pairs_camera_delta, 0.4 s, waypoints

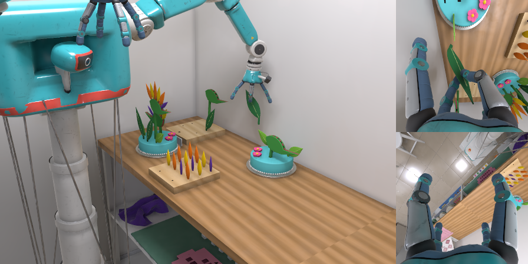R -191 -211 894, 1 93 37, 82 -21 52, 126, tips 0 -73 123, 72 0 123, 0 72 123, -72 0 123. L 218 -136 1670, -5 92 39, -19 37 -91, 0, tips 0 5 122, 80 0 120, 0 -6 123, -76 0 122. Base. Camera 738, -1 -93 -37

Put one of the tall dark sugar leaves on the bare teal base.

R: position x=+0 y=+0 z=+0 thumb thumb_x=+0 thumb_y=+0 thumb_z=+0 | L: position x=+62 y=+27 z=-28 rotation rx=+0.6 ry=+26.4 rz=+10.5 thumb thumb_x=+0 thumb_y=-19 thumb_z=-14 index index_x=+0 index_y=+0 index_z=+0 middle middle_x=+0 middle_y=+26 middle_z=-21 ring ring_x=+0 ring_y=+0 ring_z=+0 | base forward=+0 left=+0 turn_left=+0.0
